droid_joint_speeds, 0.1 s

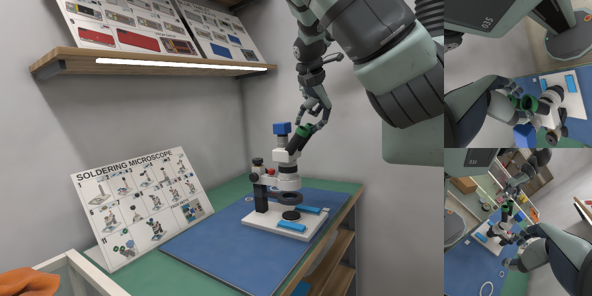R joints 159 56 46 103 60 -60 -113, 397 -244 413, -1 0 -100, 9 100 0, 38, tips 13 14 105, 20 64 105, 5 64 105, -8 34 55. L joints 153 25 66 135 29 -25 -106, 317 7 337, 57 2 -82, 57 71 41, 39, tips 13 -13 104, 20 -65 105, 6 -65 105, -8 -34 55. Torso joints 783. Base. Camera 41 677 420, 65 -74 -18, -76 -65 -11

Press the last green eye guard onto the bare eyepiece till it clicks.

[0.00, 0.00, 0.00, 0.00, 0.00, 0.00, 0.00, 0.53, 0.000, 0.000, 0.000, 0.000, 0.000, 0.000, 0.000, 0.000, 0.000, 0.000, 0.000, 0.000, 0.00, 0.00, 0.00, 0.00, 0.00, 0.00, 0.00, 0.75, 0.000, -0.035, 0.000, 0.000, 0.030, 0.000, 0.000, 0.030, 0.000, 0.000, 0.000, 0.000, 0.000, 0.000, 0.000, 0.00]
